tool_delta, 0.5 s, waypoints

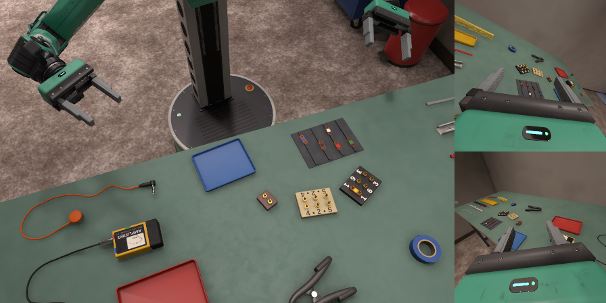R -288 540 432, 81 20 -55, -55 -7 -83, 69. L 388 594 646, -12 20 -97, -92 -40 3, 110. Camera 1646, -3 86 51, 100 4 0

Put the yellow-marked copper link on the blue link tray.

R491405674495474507450 L500500500500500500500
